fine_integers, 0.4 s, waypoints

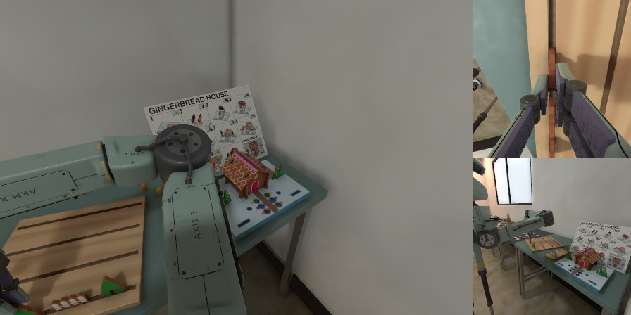R 509 355 82, 0 0 -100, 100 6 0, 7. Base. Camera 242 -20 540, 80 -19 -57, -23 -97 0
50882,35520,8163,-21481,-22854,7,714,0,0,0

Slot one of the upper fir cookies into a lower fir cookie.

51615,34477,13539,-22222,-22126,-6,3,2,-11,-1
